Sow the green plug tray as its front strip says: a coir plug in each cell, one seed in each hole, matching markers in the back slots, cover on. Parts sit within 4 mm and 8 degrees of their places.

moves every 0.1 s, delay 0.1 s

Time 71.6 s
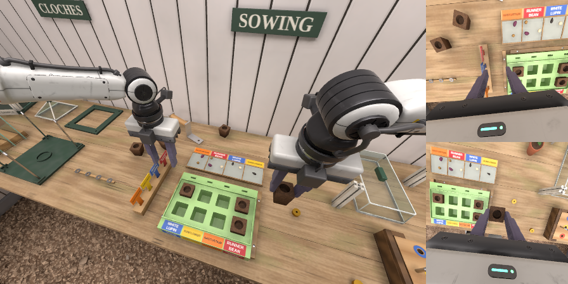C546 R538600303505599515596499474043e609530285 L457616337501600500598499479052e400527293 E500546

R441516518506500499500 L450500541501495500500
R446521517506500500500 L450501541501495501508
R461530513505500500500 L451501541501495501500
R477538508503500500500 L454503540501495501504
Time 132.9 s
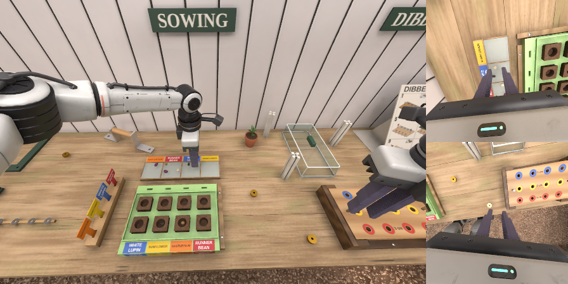C546 R581599290500600500596500473027e636540239 L482634350500600499504499400029e429543304 E500546

hold
hold
hold
hold
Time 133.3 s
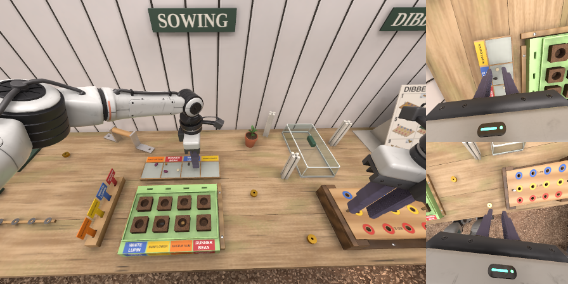C546 R581599290500600500596500473027e636540239 L482636351500600500504500400029e429544304 E500546

hold
L499503500500501500495
L499506500500501500491
L499510500
L500512500
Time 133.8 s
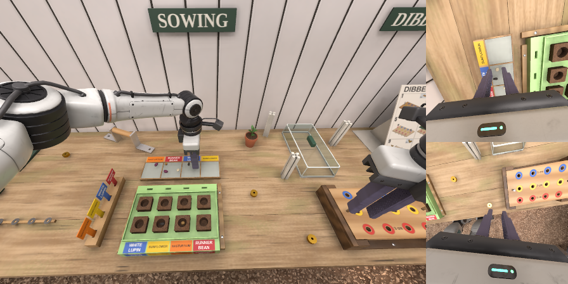C546 R581599290500600500596500473027e636540239 L481639351500600500503500400028e429545304 E500546

L500510500
L500506500
L500503500
L500502500500500500490
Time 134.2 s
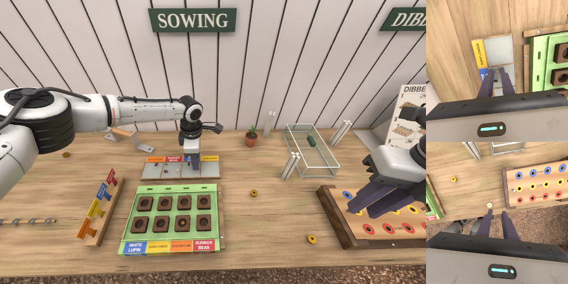C546 R581599290500600500596500473027e636540240 L481641351500600500503500400020e429547304 E500546

hold
hold
hold
L500491499500500500497
L499480497
